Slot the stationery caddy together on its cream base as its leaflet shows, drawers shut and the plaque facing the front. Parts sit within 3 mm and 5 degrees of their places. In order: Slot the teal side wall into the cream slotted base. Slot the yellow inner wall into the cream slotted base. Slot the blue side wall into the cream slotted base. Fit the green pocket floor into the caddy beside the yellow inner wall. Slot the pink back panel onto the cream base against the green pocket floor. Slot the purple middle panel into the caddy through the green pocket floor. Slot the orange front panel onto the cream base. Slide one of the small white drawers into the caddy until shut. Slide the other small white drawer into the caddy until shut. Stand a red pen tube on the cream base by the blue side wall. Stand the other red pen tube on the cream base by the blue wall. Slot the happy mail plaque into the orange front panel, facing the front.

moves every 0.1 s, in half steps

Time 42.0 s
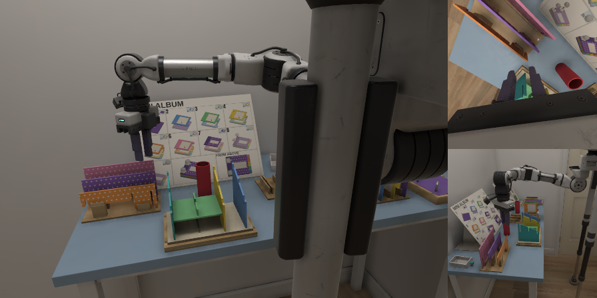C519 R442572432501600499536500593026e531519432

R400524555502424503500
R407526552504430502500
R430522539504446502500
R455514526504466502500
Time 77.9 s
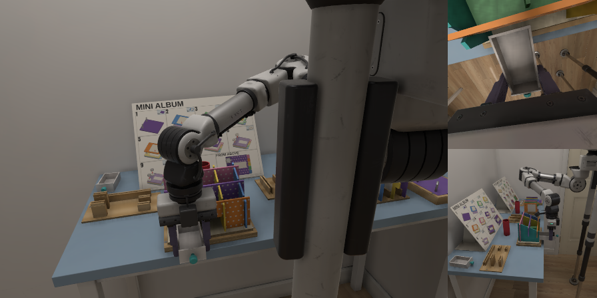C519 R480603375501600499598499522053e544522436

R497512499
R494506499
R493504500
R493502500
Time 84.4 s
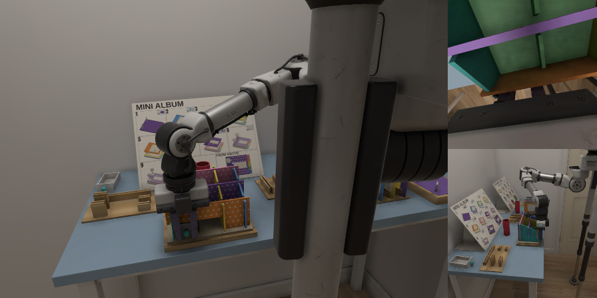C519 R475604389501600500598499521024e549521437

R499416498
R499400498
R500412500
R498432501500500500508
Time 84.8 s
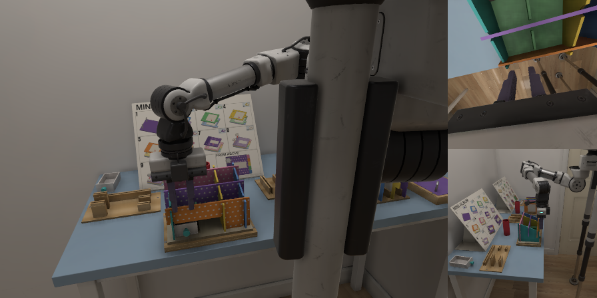C519 R475586389501600500598499521024e552511435

R488442511
R473444525501500502500
R446452548504502507500
R420462570508504512500
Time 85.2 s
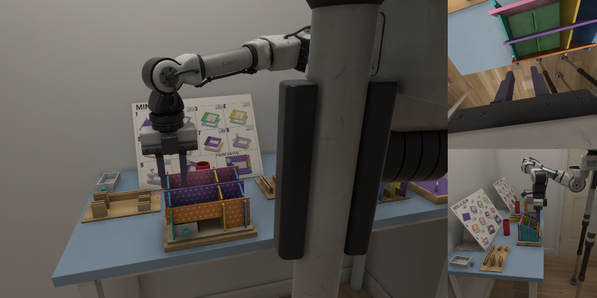C519 R469572395498600501598501521032e551507433

R406480582509504513500
R400496588509506513500e453518498
R400510591512506514500
R400518591512504514500
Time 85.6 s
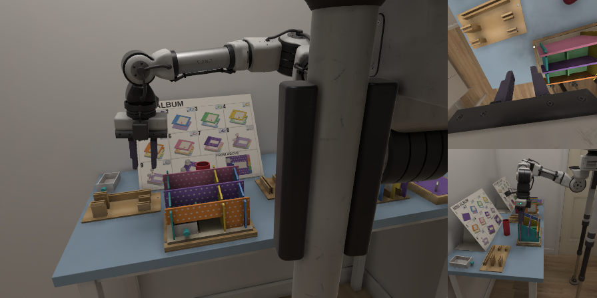C519 R448570414490599508598509517032e541509432

R401524590510504515500
R402532587510506515500
R404540586510506515500
R405544585510504515500
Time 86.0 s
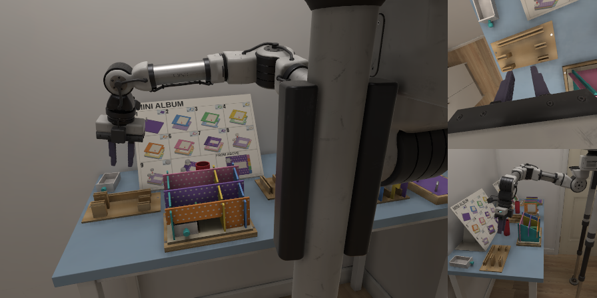C519 R426577433481597515597517514032e528516430

R407552584510504515500
R412562580509504513500
R422574571509504511500
R435580558509504511500
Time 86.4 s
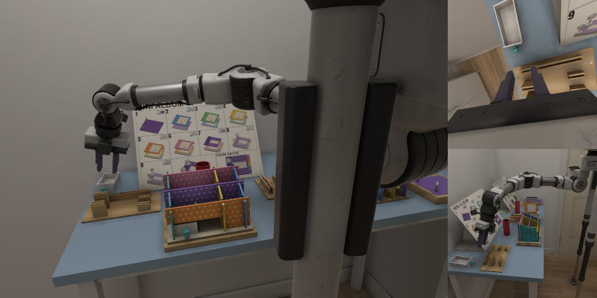C519 R408590449473594521596525513032e513528425

R458570538
R479554519503500505500
R493530507
hold
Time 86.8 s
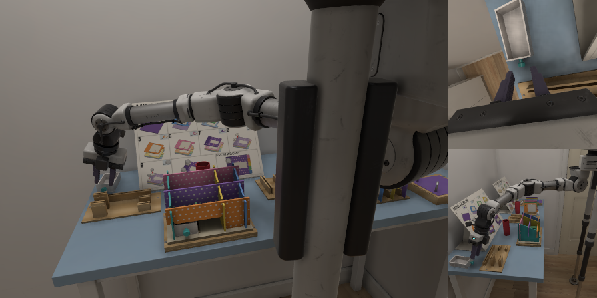C519 R402601455470593523595528513032e507536421

hold
hold
R492522503
R486542507500502500500
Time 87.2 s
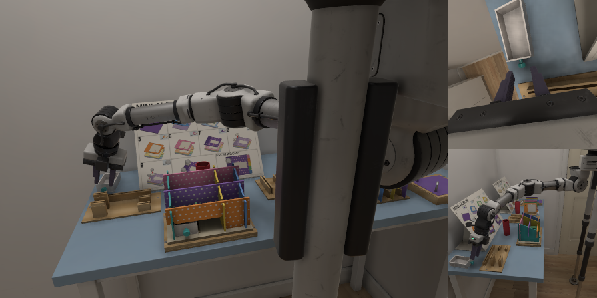C519 R401603455470592524595528513032e507537421

R482548509
R486540512
R493524507
hold
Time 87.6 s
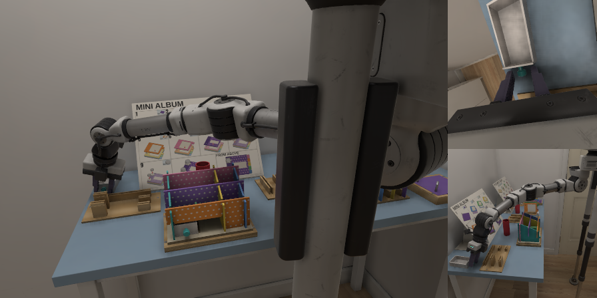C519 R399610457470592524595528512032e502542417

R498508501500500500468
hold
hold
hold
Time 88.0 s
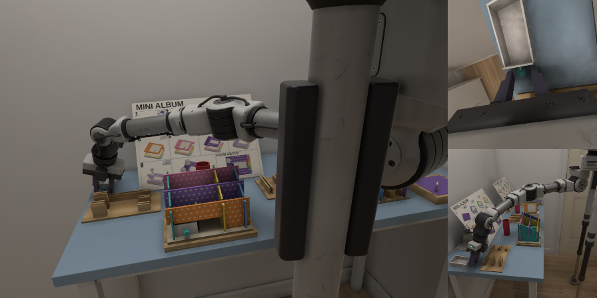C519 R399610457471593524596527512030e501542416

hold
hold
hold
hold
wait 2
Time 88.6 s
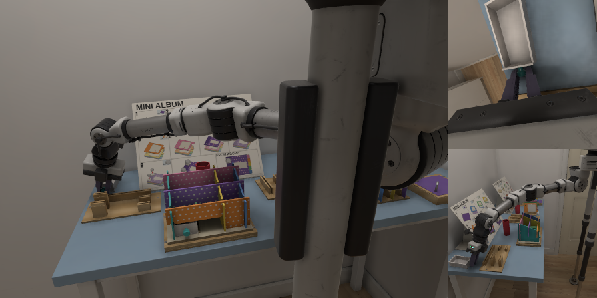C519 R399611457470592524595528512014e501542416

R500482500
R500454500
R500418500
R502394499
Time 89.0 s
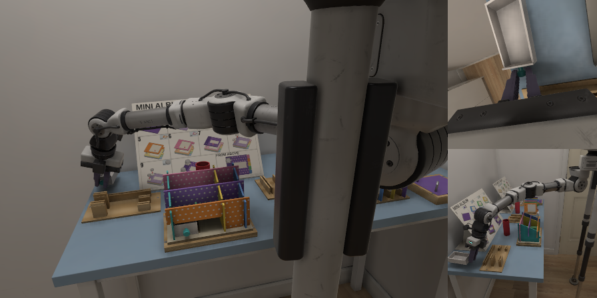C519 R398601457470592524595528512014e502537418

R502380499
R499376498
R500376500
R501378497
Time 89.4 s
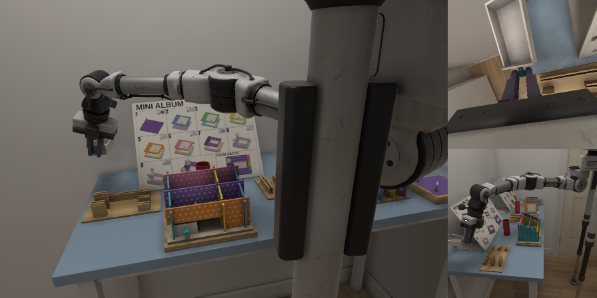C519 R398574457470592524595528512014e502524417

R502382499
R500392500500498500500
R500418500
R499446498
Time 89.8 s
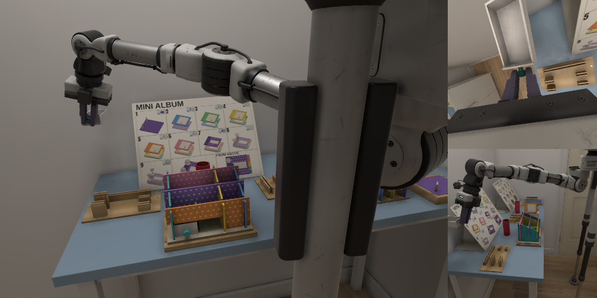C519 R399552457470592523595528513014e499514411

R500474500
hold
hold
hold
hold
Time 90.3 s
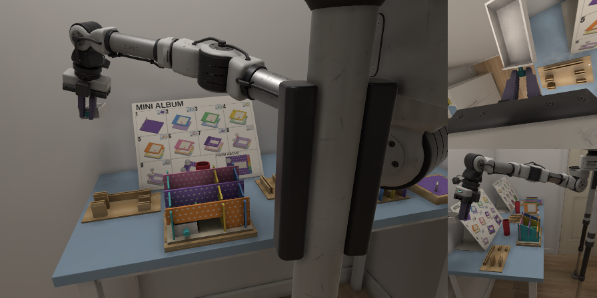C519 R399548457470592523595528513014e498513409

hold
B498496500
B495488500
B493479500
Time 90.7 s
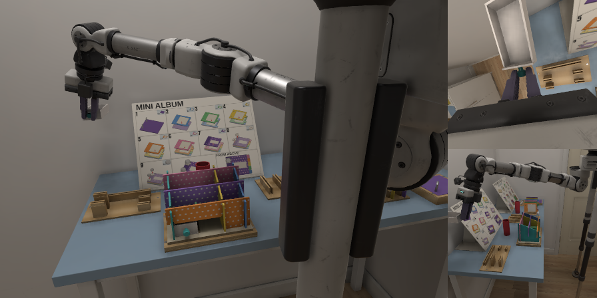C519 R402549456470593523595527513014e500513408

B491471500
B489466500
B488464500
B488464500
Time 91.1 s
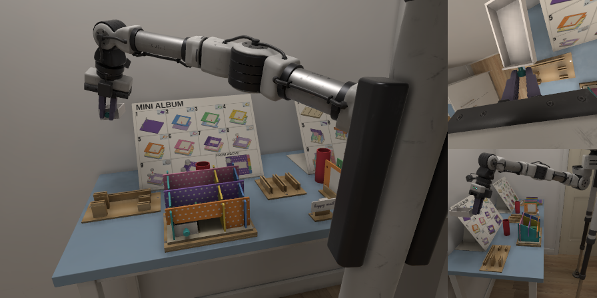C519 R417548452470592524595528513014e514513405

B488466500
B490470500
B492476500
B495483500
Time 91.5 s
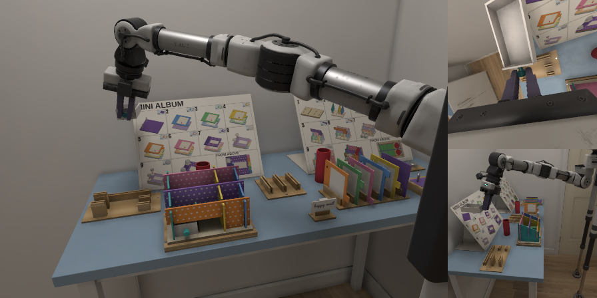C519 R430548448470592524595528513014e528513401

B497492500
hold
hold
hold
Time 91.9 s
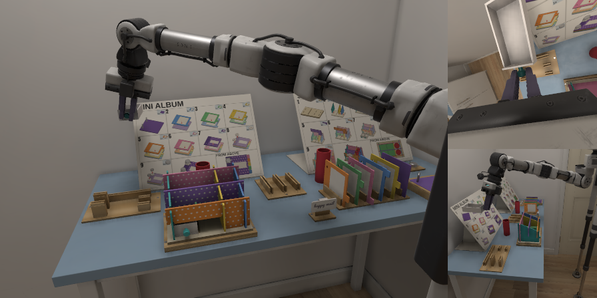C519 R430549448470592523595528513014e530513401

hold
hold
hold
R502486499
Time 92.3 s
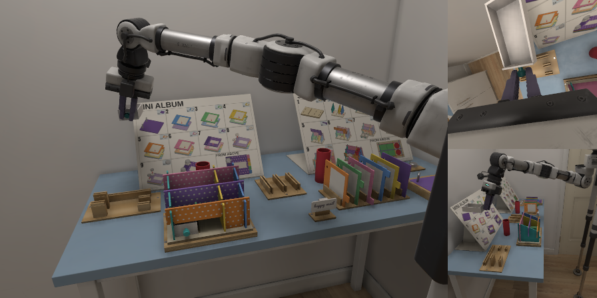C519 R431548448470592523595528513014e530513401

R504472495
R516470480
R530480463500498500500
R547494447
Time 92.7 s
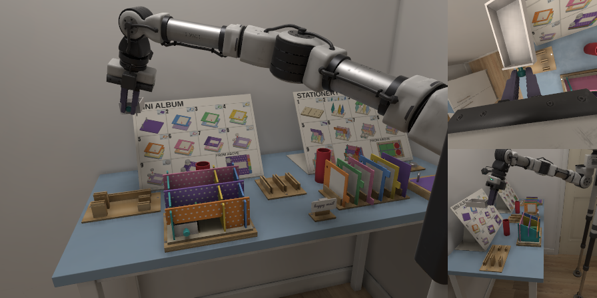C519 R435543443469592524595528514014e537509405

R557510433499498498500
R562522423
R570532415498496497500
R576540408e578500537
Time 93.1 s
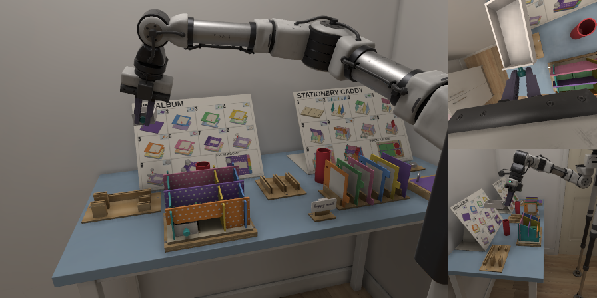C519 R450548425470592524595527515014e555504415

R576542408497496499500e565520536
R574544410e558520529
R575546411499496498500e549510520
R575546411
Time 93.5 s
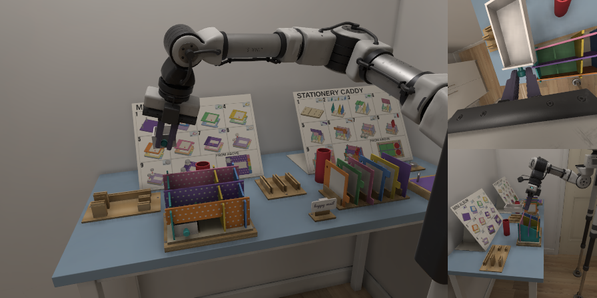C519 R466557406469592523594528518014e568507422

R574548410499496498500
R573550411
R573550411498498497500
R572550413498498497500
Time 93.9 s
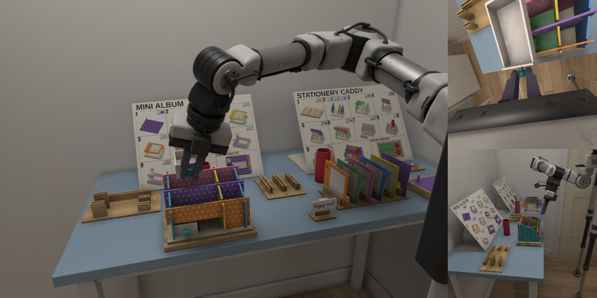C519 R482567387469592522594527519014e575507423

R568548418499496498500
R557540431
R542530451
R524518472
